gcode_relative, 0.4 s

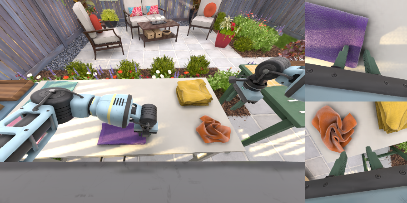R 483 -403 940, 1 9 -100, 100 -5 1, 47. L 379 45 797, 1 14 -99, -2 -99 -14, 37. Base. Head 0 52. Camera 162 0 1361, 62 0 -78, 0 -100 0

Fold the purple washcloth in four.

T2 G91 G1 X-0.2 Y5.9 Z-1.1 A0.0 B0.0 C0.0 S26.0
